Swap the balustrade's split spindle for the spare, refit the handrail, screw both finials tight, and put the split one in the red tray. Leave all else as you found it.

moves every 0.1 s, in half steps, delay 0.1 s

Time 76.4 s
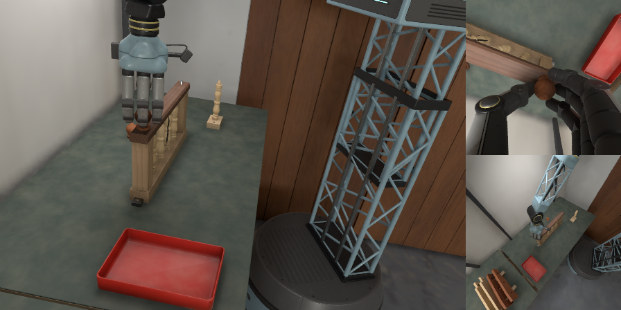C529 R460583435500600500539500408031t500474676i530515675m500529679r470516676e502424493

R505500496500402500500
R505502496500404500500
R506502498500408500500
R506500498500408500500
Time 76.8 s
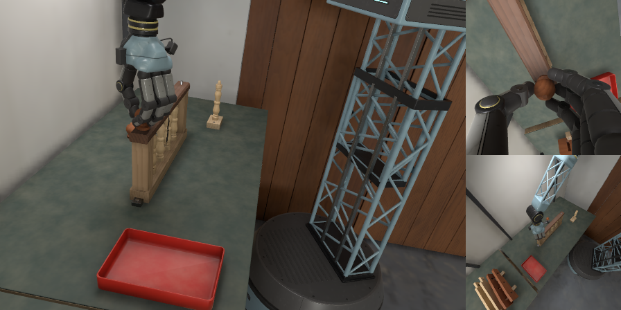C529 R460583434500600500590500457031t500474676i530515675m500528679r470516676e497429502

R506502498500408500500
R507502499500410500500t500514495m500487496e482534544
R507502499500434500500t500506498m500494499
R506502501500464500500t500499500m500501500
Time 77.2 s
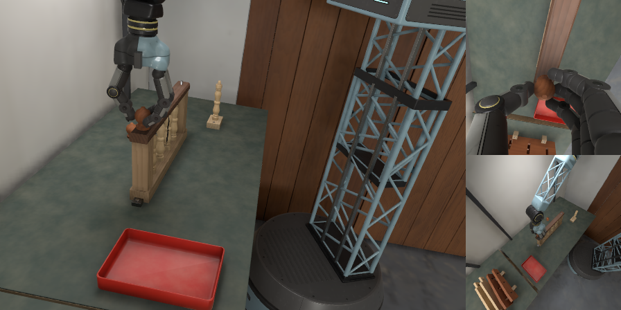C529 R460583434500600500599500513031t500474676i530515675m500528679r470516676e495433509

R506502501500484500500i500501500r500501500
Ri500502500m500501500r500502500
Rt500501500m500501500
Rt500499500i500503500m500503500r500503500
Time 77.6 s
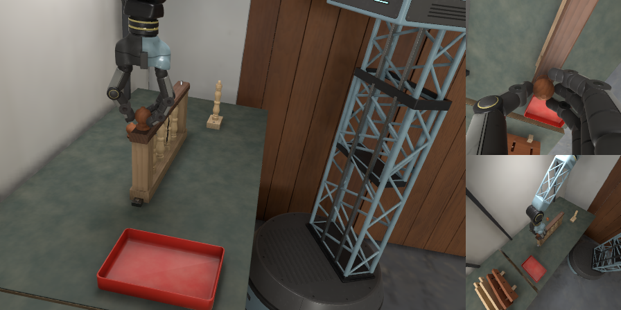C529 R460583434500600500597500524035t500471676i530516675m500529679r470517676e494435511

Rt500495500i500509501m500506500r500508501
Rt500492499i500513502m500506499r500513501
Rt500492499i500512502m500503499r500512502
Rt500496500i500508502r500509502
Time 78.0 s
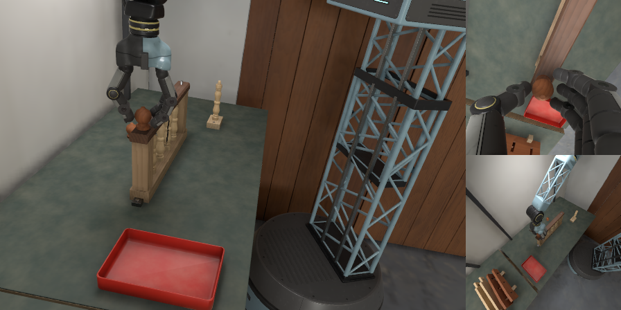C529 R461583434500600500597500524046t500466676i530526676m500535678r470526677e494435511

R500500500500510500500t500499500i500505501m500499500r500505501
R500500500500532500500t500501500e502494493
R502500499500556500500m500499500e511478470
R500498500500576500500m500499500e521462447
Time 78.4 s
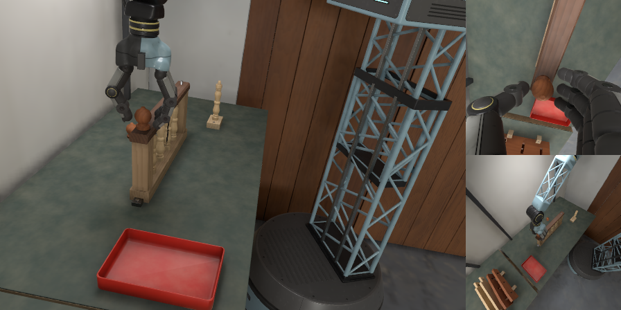C529 R461584434500600500600500501048t500463676i530533678m500534678r470533678e495433508

R500496500500588500500t500501500
R500498500502592499500
R498500501502592499500
R498500501500594500500
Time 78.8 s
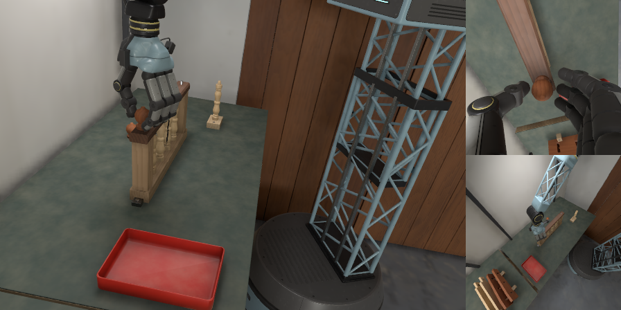C529 R461584434500600500578500437046t500464676i530533678m500534678r470533678e499426497

R502498499500596500500
R502498499500596500500
R498500501500598500500
R498500501500602500500
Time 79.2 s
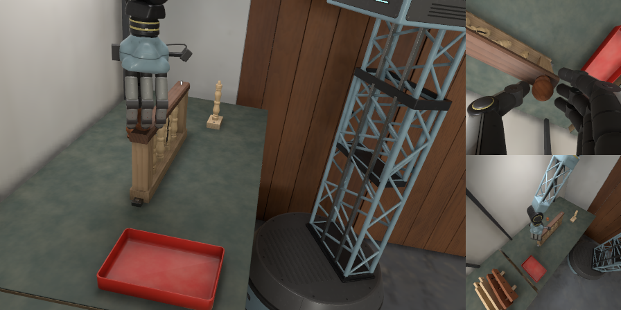C529 R461583434500600500514500401046t500464676i530533678m500534678r470533678e504422488

R501500502502604499500
R502498499500604500500
R500498500500604500500
R500500500500606500500
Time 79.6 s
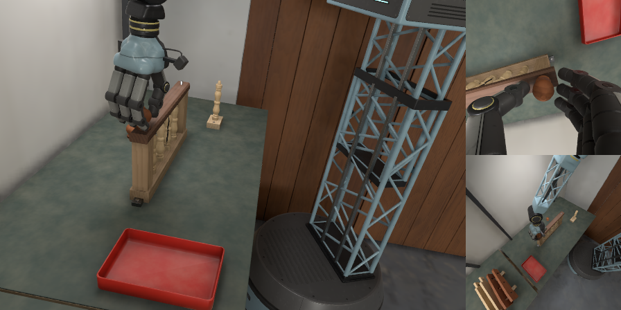C529 R461583434500600500447500415046t500464676i530533678m500534678r470533678e508420479

R500500500500606500500
R500500500500606500500
R501500502500604500500
R501500502500604500500
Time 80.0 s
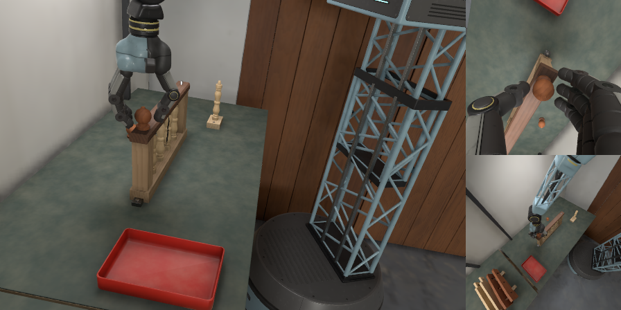C529 R461584434500600500402500480046t500464676i530533678m500534678r470533678e514418469

R500498500500606500500
R500500500500606500500
R500500500500604500500e525506458
R500500500500604500500
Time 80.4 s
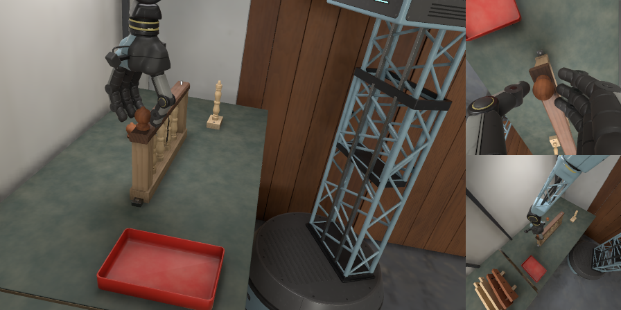C529 R461584434500600500418500557046t500464676i530533678m500534678r470533678e520419459

R500500500500606500500
R502500499500606500500
R502500499500604500500
R501500502500604500500
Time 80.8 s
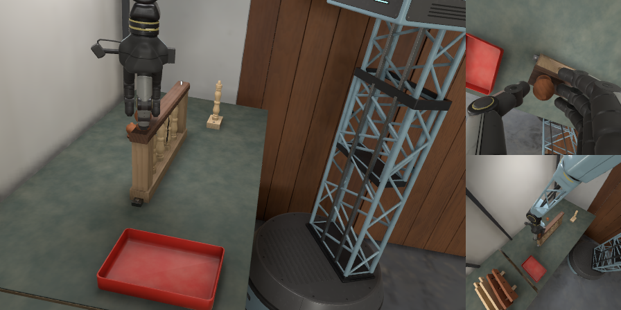C529 R461583434500600499495501600046t500464676i530533678m500534678r470533678e528421447

R500500503500602500500
R500500500502580499500t500503500i500497500m500497500r500497500
R500498500503538500500t500506500i500494500m500494500r500494500
R498498501501504502500t500509500i500491500m500491500r500491500
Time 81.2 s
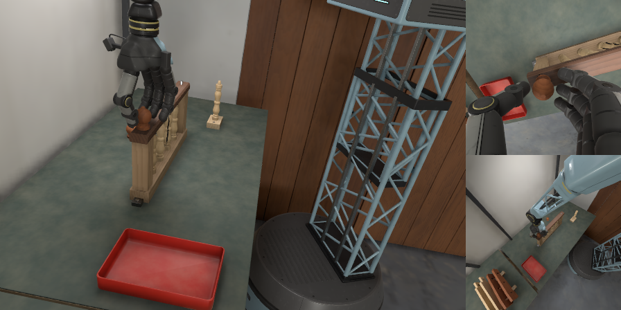C529 R461583434501600500549500587044t500465676i530532678m500532678r470532678e532424440

R500498503500488500500t500504500i500499500m500498500r500499500
R500500500500478500500t500506498i500498499m500497499r500498499
R500500500500466500500t500517494i500493498m500492497r500493498
R501500502500448500500t500527489i500486496m500485496r500486496
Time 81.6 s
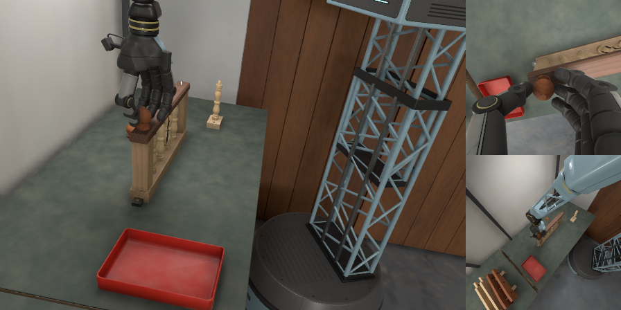C529 R461583434500600500535500594032t500472675i530525677m500528678r470525677e532424441

R500498503500422500500t500527488i500487496m500484495r500487496
R501498504500402500500t500528488i500489497m500480494r500489497
R499498506500396500500t500527489m500478494
R499498506500394500500
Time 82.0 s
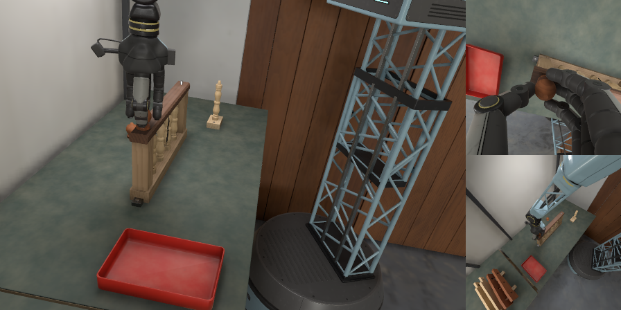C529 R461584433500600501469500595030t500476674i530511673m500530678r470511673e527421449

R498498507499394498500t500525490m500476493
R495498507499394498500t500522491i500501501m500477494r500500501
R495498507497396500500t500520492i500502501m500478494r500502501
R494498505497396500500t500519493i500503501m500479494r500503501
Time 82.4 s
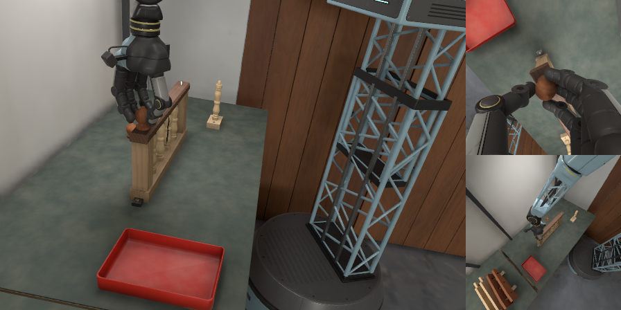C529 R462583434500600501415500553030t500476675i530510673m500530678r470510673e522419456

R494500502499394498500t500517494i500503501m500480495r500503501
R494500502500394500500t500516494i500503501m500481495r500503501
R493500501500394500500t500516494m500482495
R494500499499394498500t500515494i500502501
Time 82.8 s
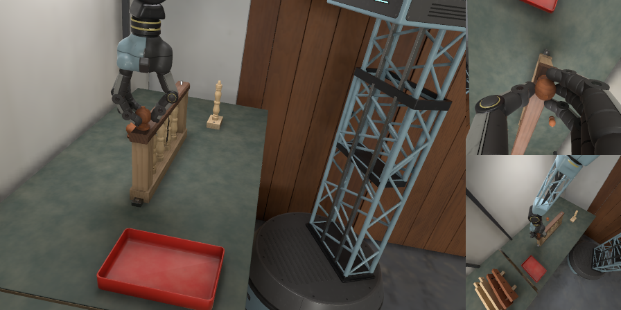C529 R461583435500600501403500476031t500475675i530513674m500529678r470513674e516418466

R494500499499396498500
R495500497500396500500
R496500495500394500500
R497500497499394498500
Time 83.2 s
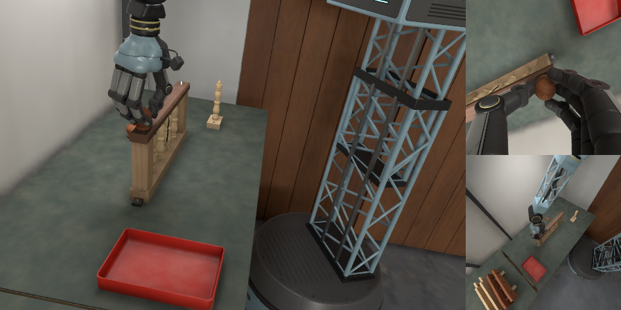C529 R461583435500600501457501410031t500475675i530515675m500529678r470514675e509419479

R499500496499394498500t500517494i500499500e469518560
R499500496500396500500t500519494i500498500m500481495r500499500
R501500494500398500500
R502502496500400500500
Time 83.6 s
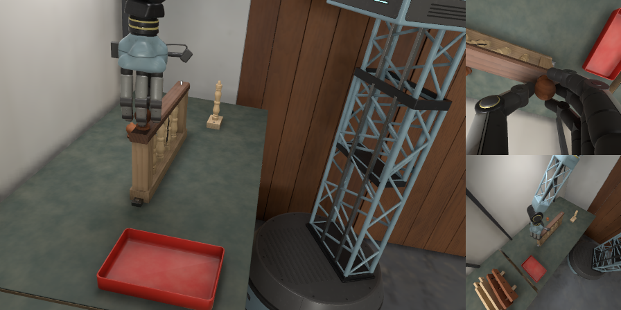C529 R460583435500600500524500403031t500475675i530514675m500529678r470514675e504422488

R503502495499402498500t500516494i500501500m500482495
R505502496499402498500t500514495m500484496r500502501
R505502496500404500500t500513496i500502501
R506502498500404500500t500512496i500503501r500503501
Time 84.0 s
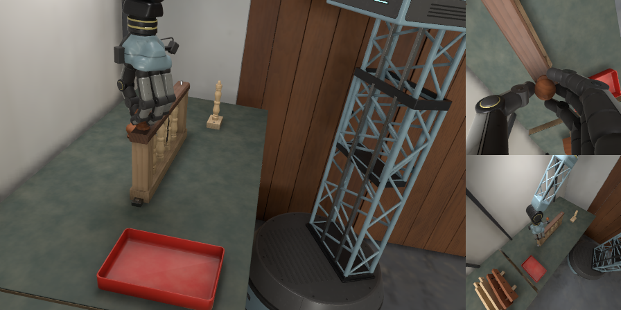C529 R460583435500600500583500445031t500475676i530514675m500529679r470514675e499426498

R506502498500406500500
R507504499500408500500t500511496m500486496e480532545
R507502499500426500500t500506498i500499500m500493498
R506502501499456498500t500501500m500501500r500499500e489522527
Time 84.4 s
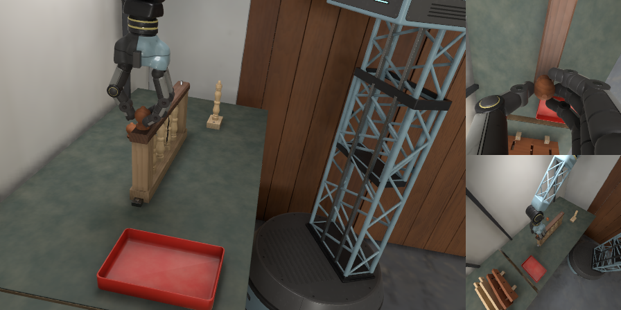C529 R460583434500600500599500510031t500473676i530516676m500528679r470516676e496432506

R506504501499480498500t500501500i500499500r500499500
Rt500501500i500501500m500501500r500501500
Rt500500499i500502500m500502500
R503502500500500500500t500500499i500503500r500503500
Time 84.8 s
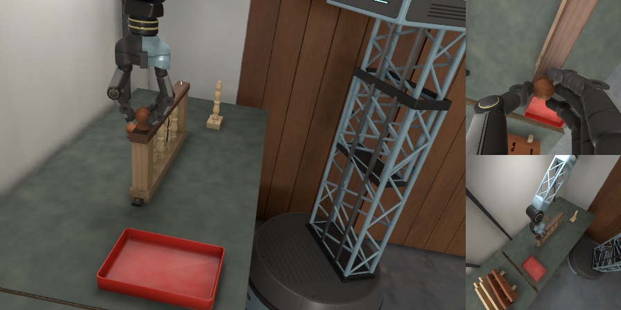C529 R460583434500600500597500524035t500471676i530516676m500530679r470516676e494434510

Rt500496499i500507500m500505500r500507500
R503500500t500492499i500514501m500507499r500513501
Rt500491500i500514502r500513502
Rt500495500m500502500r500510502
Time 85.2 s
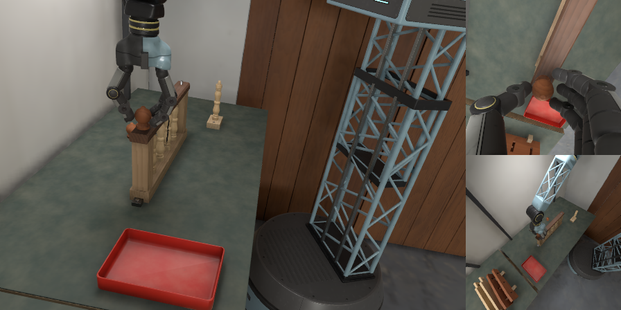C529 R461583434500600500597500524048t500465675i530528677m500536678r470528677e494434510

R500500500500508500500t500499500i500505501m500499500
R500500500500530500500t500501500m500497500
R500500500500554500500e511478470
R500498500500574500500i500501500r500501500e520466449
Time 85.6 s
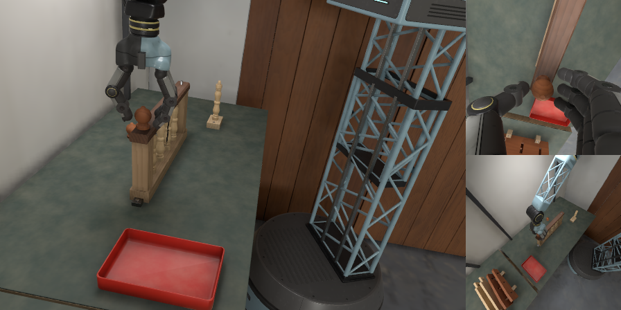C529 R461583434500600500600500502048t500464676i530533678m500535678r470532678e495432507

R502498499500588500500
R500498500502594499500
R498500501502596499500
R498500501500598500500
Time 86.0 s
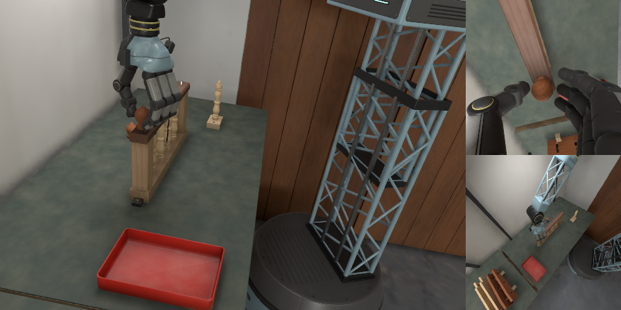C529 R461583434500600500578500437047t500464676i530533678m500534678r470533678e500426496

R500500500500600500500
R500498500500600500500
R500498500500600500500
R501500502500602500500
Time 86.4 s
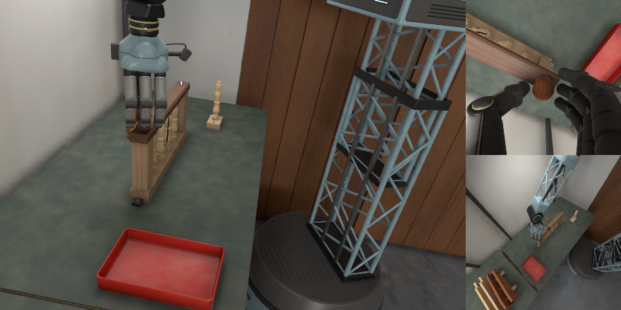C529 R461583434500600500512500401047t500464676i530533678m500534678r470533678e505421486

R500500500500604500500
R500498500500604500500
R500500500500604500500
R500500500500606500500
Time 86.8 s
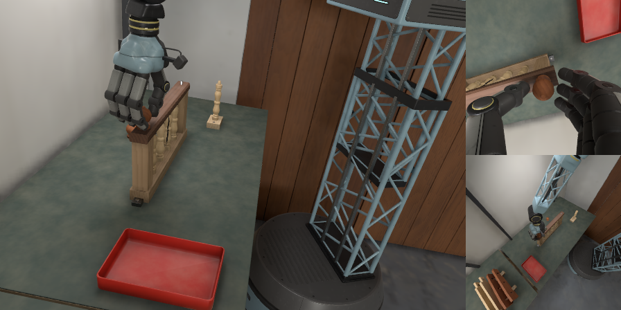C529 R461583434500600500437500422047t500464676i530533678m500534678r470533678e511419476

R500500500500606500500
R500498500500604500500
R501498502500604500500
R500500500500606500500
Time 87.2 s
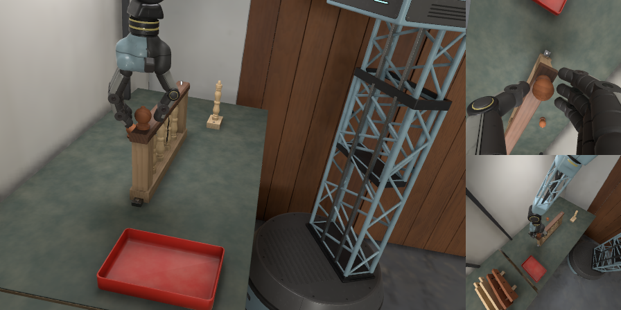C529 R461583434500600500400500492047t500464676i530533678m500534678r470533678e517418465

R500500500500606500500
R500500500500604500500
R501500502500604500500
R501500502500606500500
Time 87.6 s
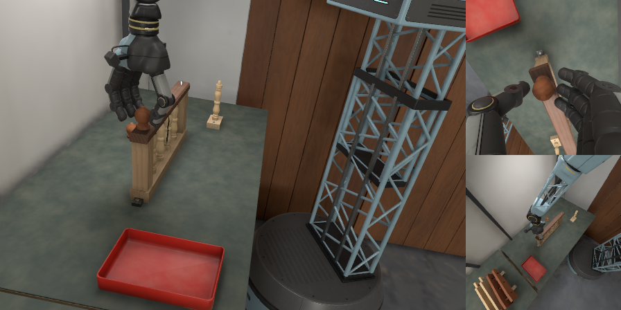C529 R461583434500600500425500567047t500464676i530533678m500534678r470533678e523419455

R500500500500606500500
R500500500500604500500
R500500500500602500500
R500500500500600500500
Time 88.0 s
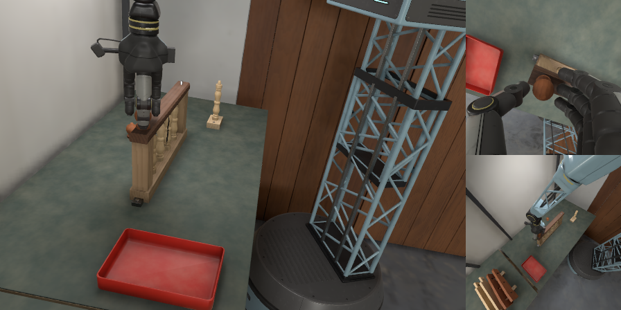C529 R461583434500600499486501599047t500464676i530533678m500534678r470533678e528421448

R501500502500600500500
R501500502500580500500t500503500i500497500m500497500r500497500
R500498500500538500500t500506500i500494500m500493500r500494500
R498498501501504502500t500509500i500491500m500490500r500491500
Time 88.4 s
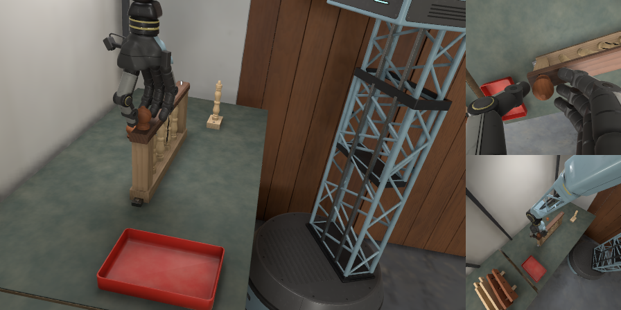C529 R461583434500600499549501587044t500465676i530532678m500533678r470532678e534425439

R498500501503486500500t500510500i500495500m500495500r500495500
R500500500502476499500t500501500i500495500m500500499r500495500
R500500500500468500500t500503499i500499500m500496499r500499500
R501500502500450500500t500514495i500493498m500489497r500493498
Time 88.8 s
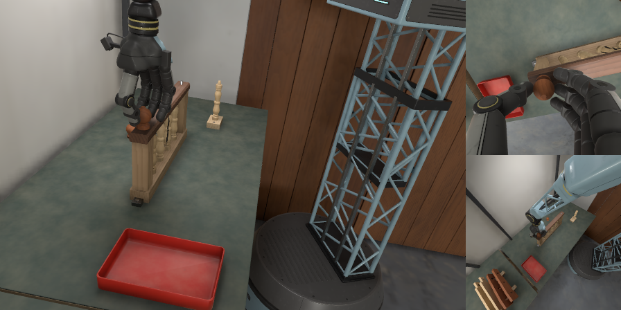C529 R461583434500600500535500594035t500470676i530524678m500528678r470524678e533424440

R501498502500424500500t500526490i500488496m500484496r500488496
R500498500500406500500t500530487i500486495m500482495r500486495
R500498503500398500500t500528488i500491497m500481494
R499498506499396498500i500494499m500477494r500494499
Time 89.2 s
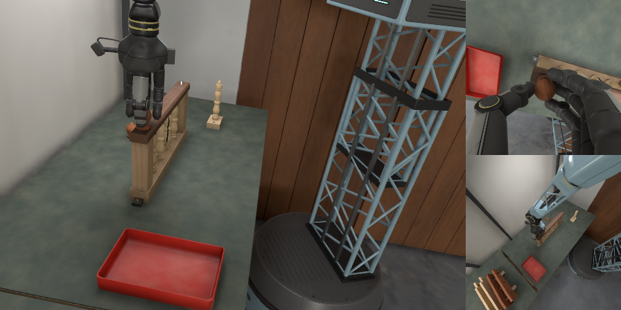C529 R461583433500600500480500598030t500475675i530512674m500529678r470512674e529422445

R498498507499396498500t500524490i500498500m500477494r500498500
R497498505499396498500t500521492i500500501m500478494r500501501
R497498505499396498500t500519493i500503501m500482495r500503501
R495498504497394500500t500516494i500504501m500483496r500504501
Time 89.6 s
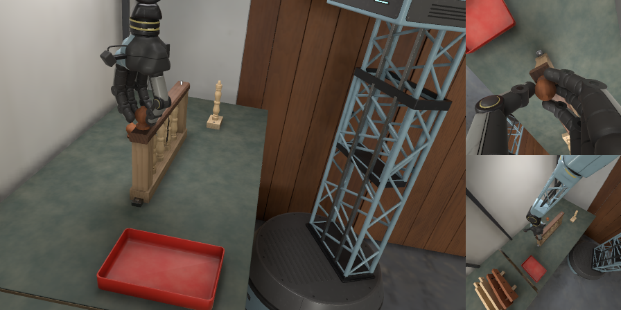C529 R461583434500600501416500554030t500475675i530510674m500529678r470510674e523419454

R495500504497394500500t500515495i500504501r500504501
R494500502499396498500t500514495i500503501r500503501
R494500502500396500500
R494500499500396500500
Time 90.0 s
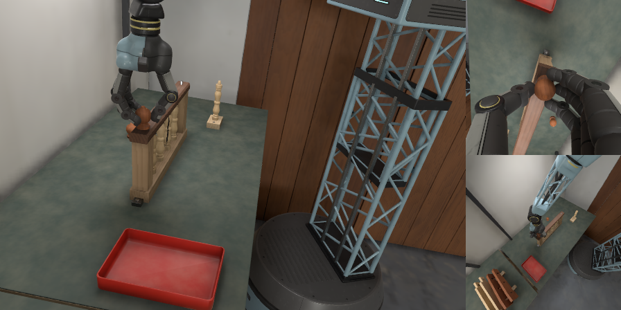C529 R461583434500600500402500478031t500474675i530514675m500529678r470514675e517418465

R494500499499396498500t500516494
R496500498499394498500
R496500498500394500500
R496500498500396500500
